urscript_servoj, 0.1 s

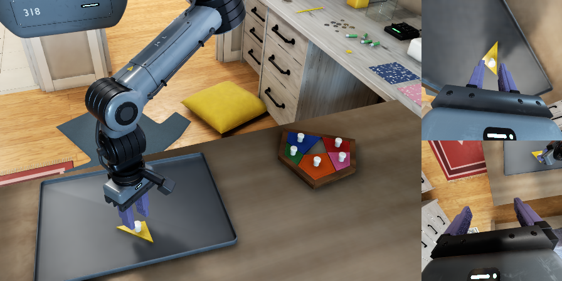R joints 136 -9 144 59 84 60 -120, 589 -253 440, 0 0 -100, 0 100 0, 94. L joints 91 11 -112 79 -69 4 14, 516 55 56, 0 0 -100, 57 -82 0, 32. Torso joints 707. Base. Camera 1081 21 717, -73 26 -64, 33 94 1
servoj([2.3814, -0.1642, 2.5167, 1.0335, 1.4624, 1.0450, -2.0903]) # right
rq_move(0) # right
servoj([1.5819, 0.1971, -1.9462, 1.3843, -1.2081, 0.0784, 0.2378]) # left
rq_move(168) # left
set_torso([0.707])
set_base([0.000, 0.000, 0.0000])

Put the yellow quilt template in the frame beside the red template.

servoj([1.5697, 0.1932, -1.9516, 1.3737, -1.1991, 0.0716, 0.2321]) # left
